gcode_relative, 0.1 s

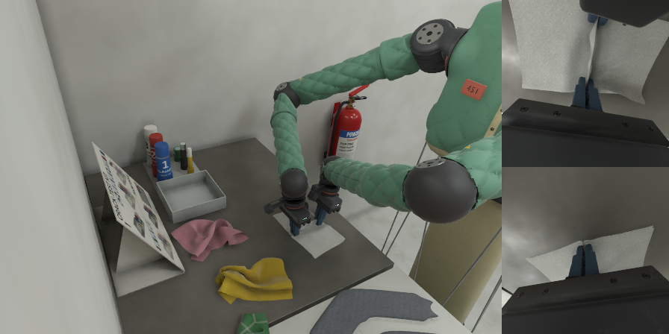R 577 -226 15, -14 0 -99, -3 -100 0, 3. L 474 -229 15, 14 0 -99, -3 -100 0, 3. Base. Camera 1175 442 838, -44 -71 -55, -86 51 3

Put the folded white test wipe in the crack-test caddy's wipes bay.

T1 G91 G1 X0.3 Y-0.1 Z5.7 A0.0 B0.0 C0.0 S5.5
T2 G91 G1 X0.3 Y-0.1 Z5.8 A0.0 B0.0 C0.0 S5.2
